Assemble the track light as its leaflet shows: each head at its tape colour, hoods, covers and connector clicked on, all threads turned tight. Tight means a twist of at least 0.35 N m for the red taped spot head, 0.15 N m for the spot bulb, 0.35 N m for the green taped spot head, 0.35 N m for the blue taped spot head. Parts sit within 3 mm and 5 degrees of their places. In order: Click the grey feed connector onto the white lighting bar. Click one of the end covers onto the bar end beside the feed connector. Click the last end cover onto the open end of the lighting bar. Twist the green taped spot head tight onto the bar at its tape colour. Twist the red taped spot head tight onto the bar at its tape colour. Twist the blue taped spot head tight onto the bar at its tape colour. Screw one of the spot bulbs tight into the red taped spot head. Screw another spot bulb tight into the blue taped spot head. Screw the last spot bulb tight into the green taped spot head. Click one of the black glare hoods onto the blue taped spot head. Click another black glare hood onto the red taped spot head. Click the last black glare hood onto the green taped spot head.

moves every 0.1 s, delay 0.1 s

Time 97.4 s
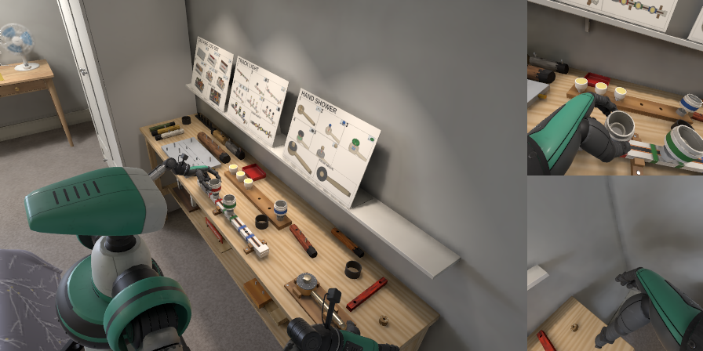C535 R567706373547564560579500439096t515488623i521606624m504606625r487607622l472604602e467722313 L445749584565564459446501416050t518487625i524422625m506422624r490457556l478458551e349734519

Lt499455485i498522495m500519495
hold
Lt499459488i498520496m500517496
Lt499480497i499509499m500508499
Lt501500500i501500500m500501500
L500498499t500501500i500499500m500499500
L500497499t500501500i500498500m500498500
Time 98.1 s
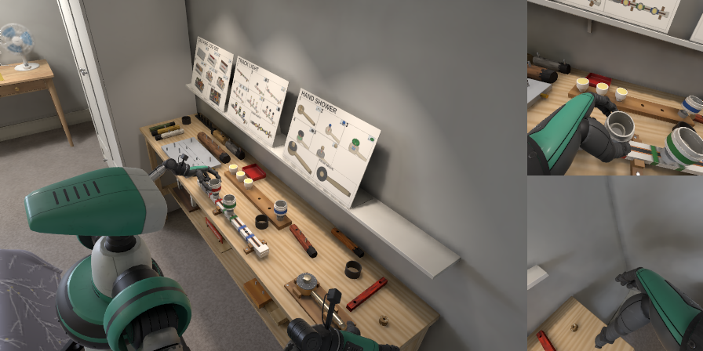C535 R567706373547564560579500439096t515488623i521606624m504606625r487607622l472604602e467722313 L445748584564565459446501416054t518490625i524421625m506421624r490457556l478458551e349734519

L497489501500500500500t500501500i500498500m500498500
L493479503500498501500t500503499i500496500m500497500
L501471498500495502500t499508499i500491500m501491500r500502504l500502504
L516467489500492502500t498507499i500491500m501490500l500501503
L529473480501490503500t498503500i500495500m500494501r500502507l501502506
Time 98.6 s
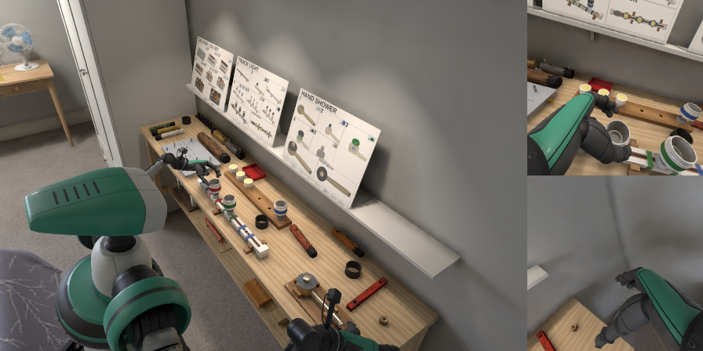C535 R566706373547564560579500439096t515488623i521606624m504606625r487607622l472604602e467722313 L447737583566566464452500413070t516497624i523412625m506412625r490459559l478459553e347730521

L538482475501489503500t499499500i500499500m500499500l500500503
L542489472501489503500i500501500m500501500r500500504l500500503
L543494471500489503500m500501500r500500502l500500502
L543497472500489502500r500500502
L543498472500488502500r500500502
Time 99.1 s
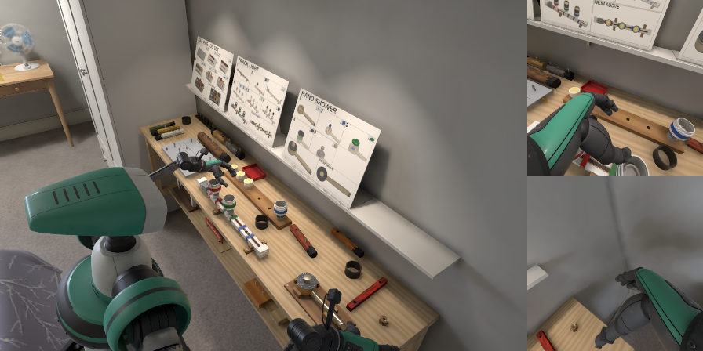C535 R567706373547564560579500439096t515488623i521606624m504606625r487607622l472604602e467722313 L469732569567571478470499405070t515496624i523411625m506411625r490460565l478460558e353725527

L544499472500488503500l501500501
L544499472501489503500
L545501472501489503500
L545502473501489503500l500501501
L543504475501489503500
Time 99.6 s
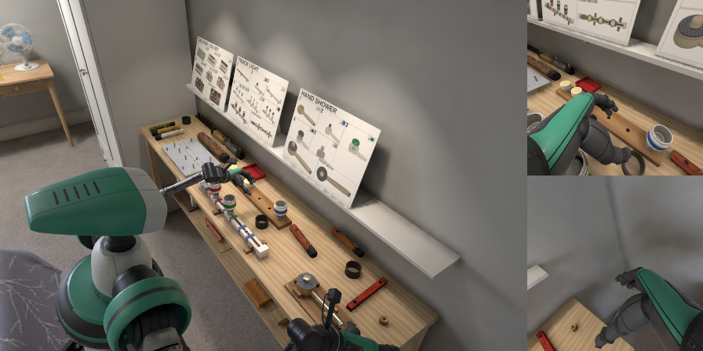C535 R567706373547565560579500439096t515488623i521606624m504606625r487607622l472604602e467722313 L493732554566575493492499400070t515496624i524411625m506411625r490459566l479460559e382733526

L541508478501489503500
L535512485501492502500
L526516492500495501500
L514513497
hold
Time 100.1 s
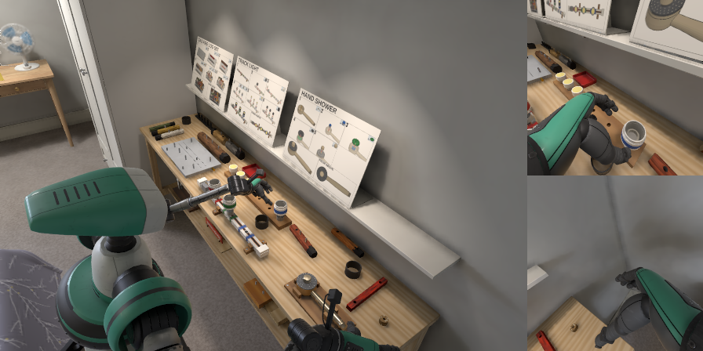C535 R567707373547565560579500439096t515488623i521606624m504606625r487607622l472604602e467722313 L509738547564577502504499400070t515496624i524411625m506411625r490459566l479461560e401735520

L500501501
hold
hold
L503505500501499500500
L509512501
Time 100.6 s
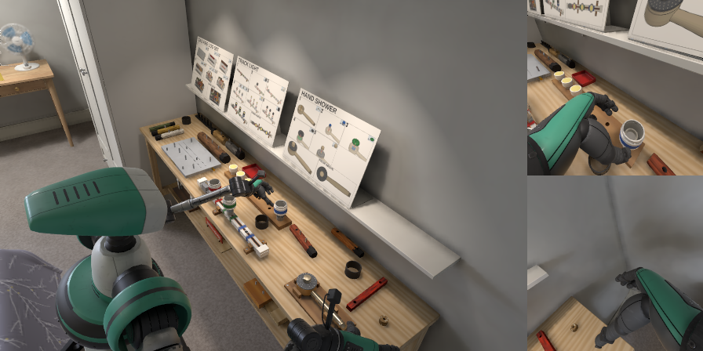C535 R567706373547564560579500439096t515488623i521606624m504606625r487607622l472604602e467722313 L510739548564577503505500400070t515496624i524411625m506411625r490459566l479461560e401735519

L513516501
L514518501
L514518501500499500500
L513515501
L511512500e506499497
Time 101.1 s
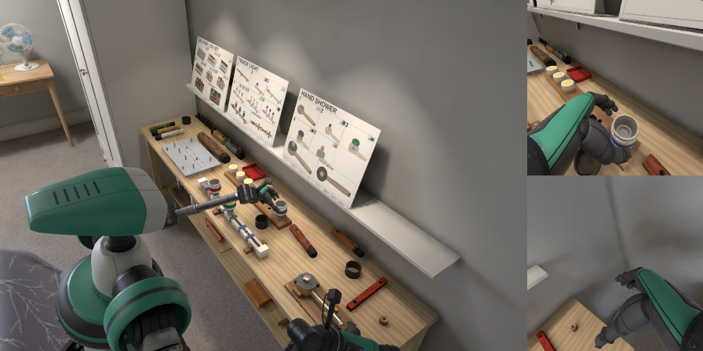C535 R567706373547564560579500439096t515488623i521606624m504606625r487607622l472604602e467722313 L518749548564577504506500400070t515496624i524411625m506411625r490459566l479461560e406736516

L508510500
L505506500
hold
hold
hold
hold
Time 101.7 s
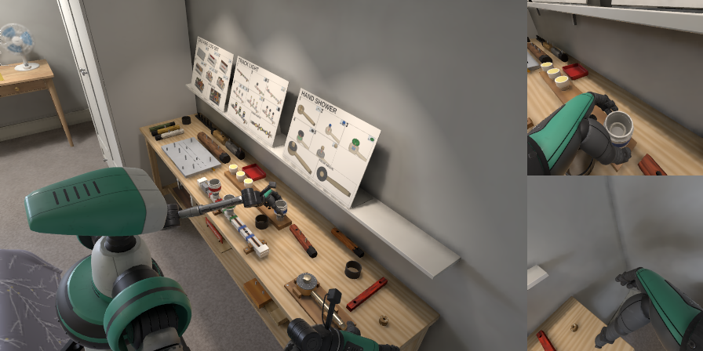C535 R567706373547564560579500439096t515488623i521606624m504606625r487607622l472604602e467722313 L520752548564577504506500400070t515496624i524411625m506411625r490459566l479461560e408736515

Lt500494500i500504500m500504500
Lt500488500i500510500m500510500
Lt500486500i500513500m500512500
Lt500488500i500512500m500512500
Li500504500m500503500r500500499l500500499
Lt502473495i499510498m500510497r500500497l501500498
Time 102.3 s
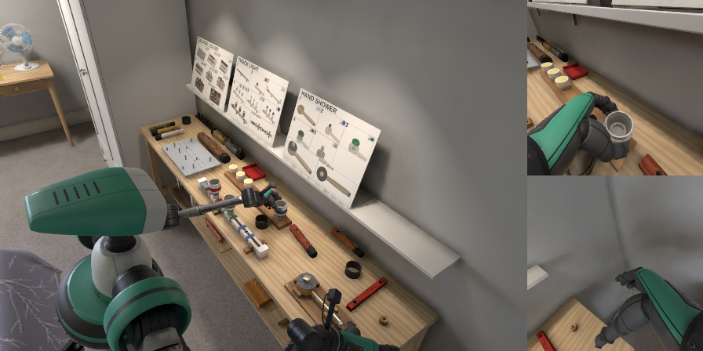C535 R567706373547564560579500439096t515488623i521606624m504606625r487607622l472604602e467722313 L520752548564577504506500400052t515488624i524421626m506421626r490459566l478461560e408736515

L500500500t504457487i498518496m499517494l501500497
Lt504456486i498521496m499519494r500500497
L500495500t504455485i498524495m500522493r500500497l501500497
L498483499500499499500t503456485r500500497
L493472496500496499500r500500497l500499498
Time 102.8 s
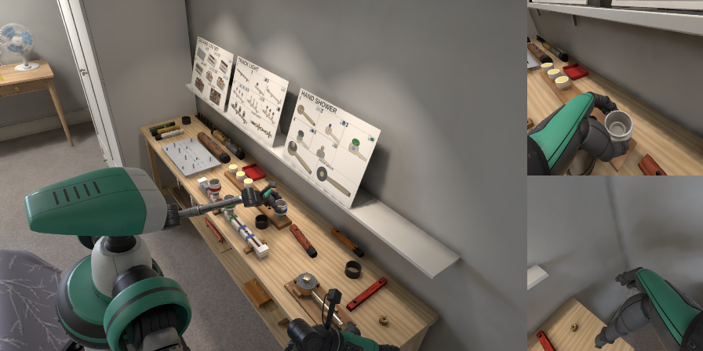C535 R567707373547564560579500439096t515488623i521606624m504606625r487607622l472604602e467722313 L520749548564577504507500400050t515485624i524421625m506420625r490460561l479461555e408735515

L481469487500493500500r500500497l500500498
L470473478500491500500e491502503
L462481474500490500500t505456485r500499498l500499498e486506502
L459488472500490501500e485509500
L458493471500490501500e486511498
